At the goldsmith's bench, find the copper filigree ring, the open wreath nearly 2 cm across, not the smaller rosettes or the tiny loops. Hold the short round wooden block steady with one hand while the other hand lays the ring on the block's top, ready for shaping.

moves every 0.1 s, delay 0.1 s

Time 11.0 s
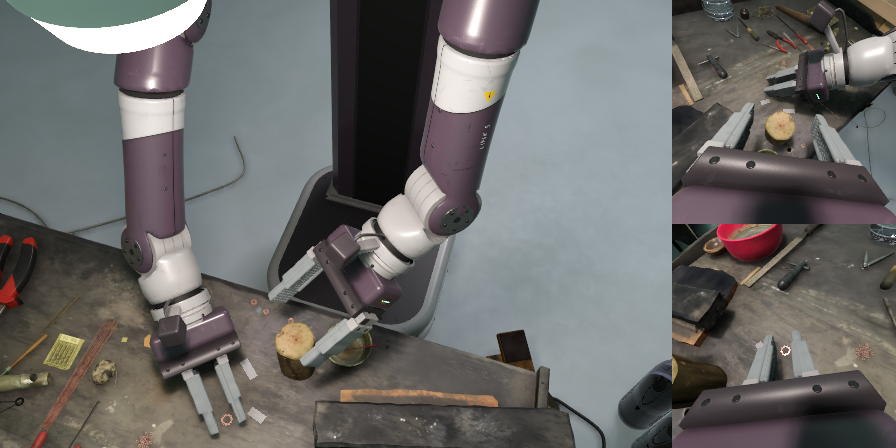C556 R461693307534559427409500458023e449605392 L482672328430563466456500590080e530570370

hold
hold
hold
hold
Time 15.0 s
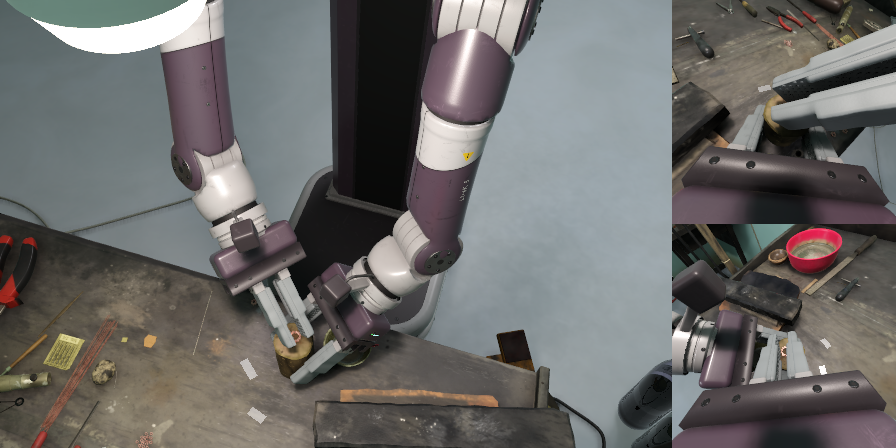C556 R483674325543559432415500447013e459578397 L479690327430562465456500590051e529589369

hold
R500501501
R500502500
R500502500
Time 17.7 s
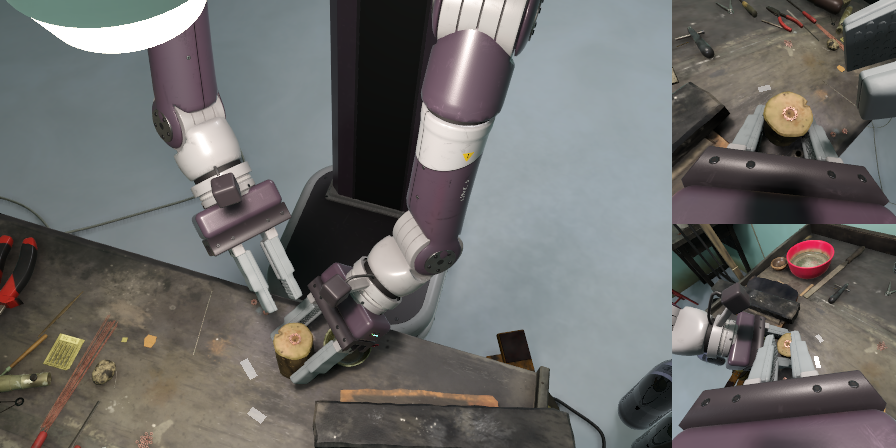C556 R478662333543559432415500447021e456565402 L479690327430562465456500590051e529589369

R488488521
R490491517
R494494511 L504496502
L510490505
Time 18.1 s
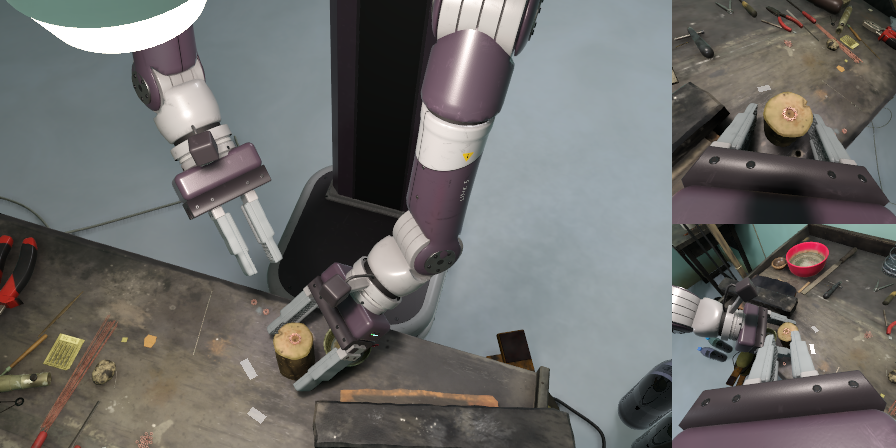C556 R472657341543559432415500447021e452558407 L479690327430562465456500590072e529588369

R500499502 L517482509
R500499501499500500500 L523473512
L527467513500500499500
L526463513
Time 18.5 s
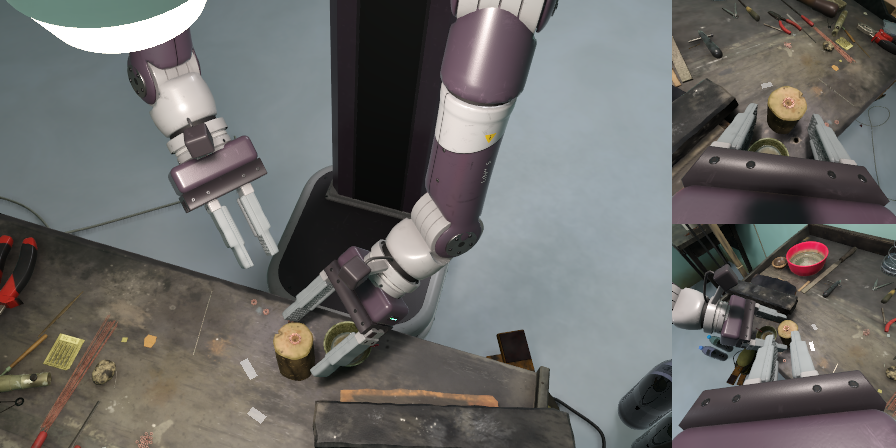C556 R472657342543559432415500447021e452558407 L487681331430562465455500589072e535577370

L521466511
L515473508
L509483505
L503492503
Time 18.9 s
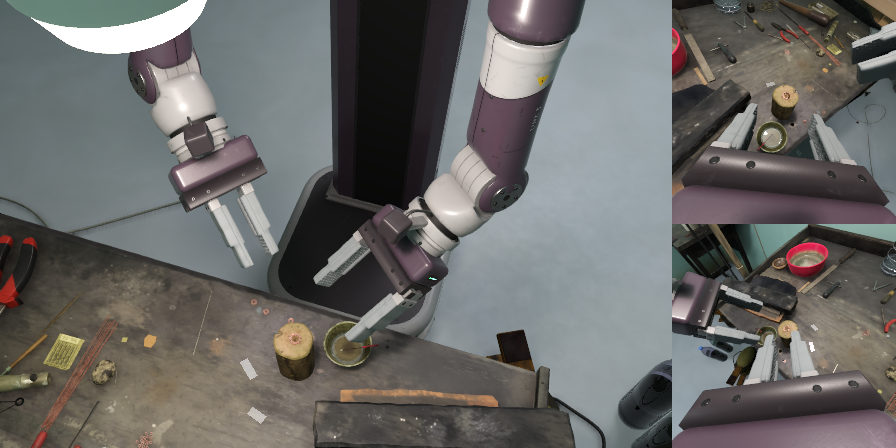C556 R472657342543559432415500447021e452558407 L496669335431563465455500589072e540565372

L500497501
hold
hold
hold
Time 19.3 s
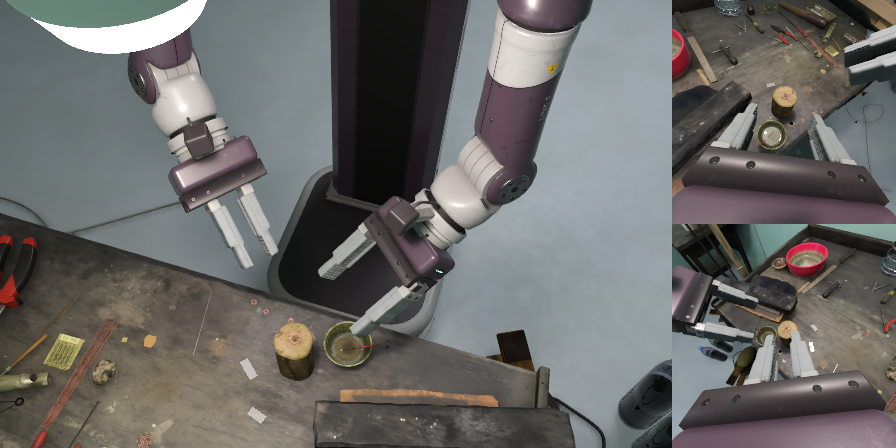C556 R472657342543559432415500447021e452558407 L496668335430563465456500590072e540564372

hold
hold
L500499501
hold
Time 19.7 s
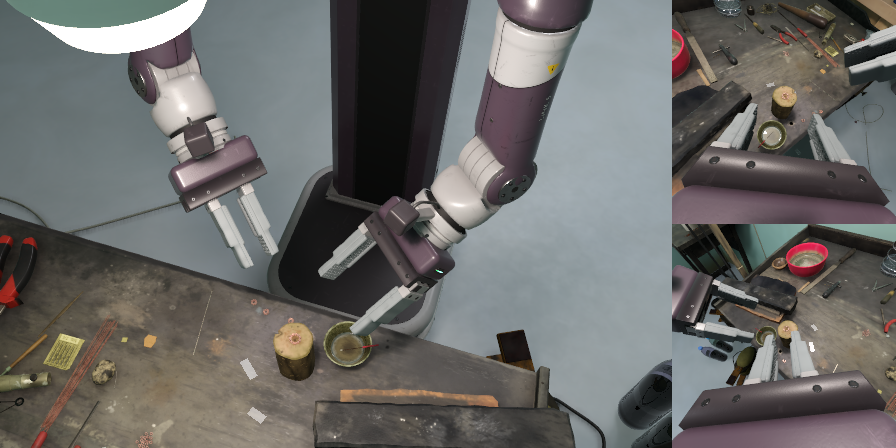C556 R472657342543559432415500447021e452558407 L496668335430563465456500590072e540564372

hold
hold
hold
hold
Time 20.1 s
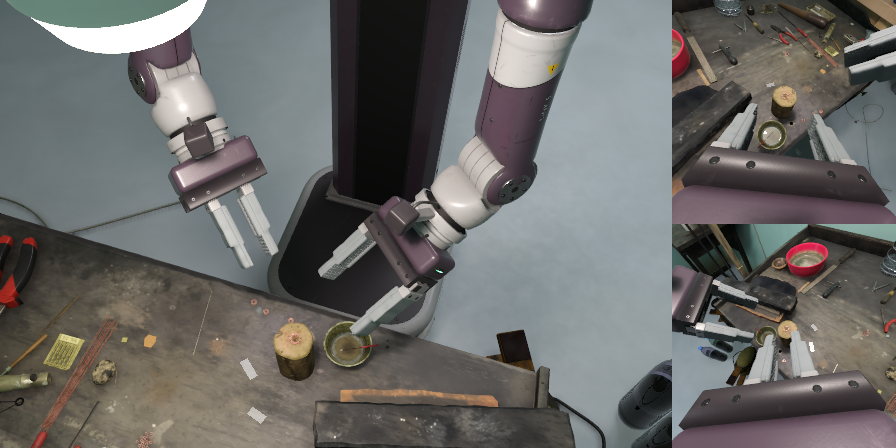C556 R472657342543559432415500447021e452558407 L496668335430563465456500590072e540564372

done
